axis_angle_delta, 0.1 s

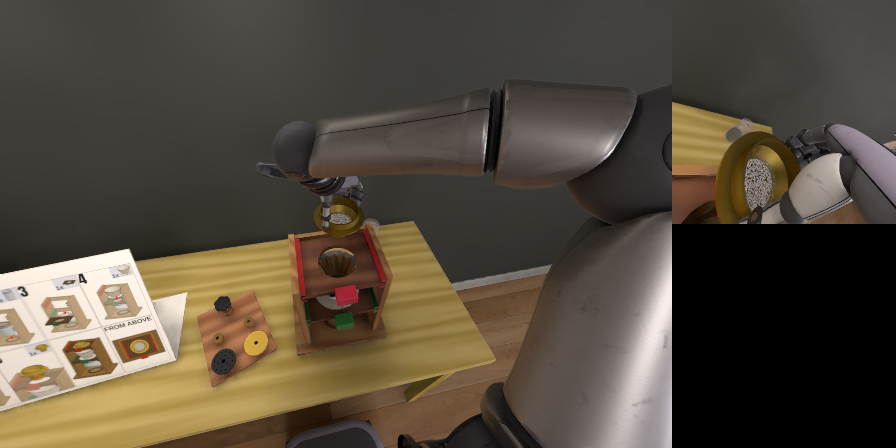R 476 -93 374, -2 -3 -100, 72 -69 0, 74, tips 14 -6 105, 18 82 106, 3 81 106, -10 77 103. Base. Head -11 46. Camera 130 -17 698, 68 -14 -72, -20 -98 0

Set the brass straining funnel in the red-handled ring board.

position: -4.1 1.1 -1.0; rotation: -0.22 0.36 0.91 3.3; gripper: 6.0; thumb: 0.0 3.7 0.0; index: -0.2 -2.2 0.1; middle: 0.1 -1.5 -0.1; ring: 0.0 -0.4 0.0
base: 0.0 0.0 0.0
